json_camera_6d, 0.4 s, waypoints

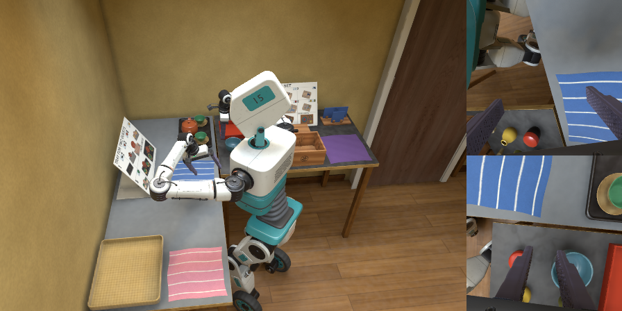R -63 -125 2046, -7 76 65, -6 -65 76, 36. L -137 73 1824, 35 59 73, -93 26 25, 128. Base. Camera 2227, 0 -76 -65
{"right": {"position": [-0.063, -0.125, 2.046], "rotation": [-0.996, -0.018, -0.092, -0.058, -0.650, 0.758], "gripper": 0.036}, "left": {"position": [-0.137, 0.073, 1.824], "rotation": [0.040, 0.767, -0.640, -0.934, 0.256, 0.248], "gripper": 0.128}, "base": [0.000, 0.000, 0.000]}

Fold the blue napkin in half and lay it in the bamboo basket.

{"right": {"position": [-0.063, -0.124, 2.047], "rotation": [-0.996, -0.018, -0.092, -0.058, -0.649, 0.758], "gripper": 0.036}, "left": {"position": [-0.209, 0.089, 1.814], "rotation": [0.055, 0.647, -0.760, -0.998, 0.032, -0.045], "gripper": 0.128}, "base": [0.000, 0.000, 0.000]}
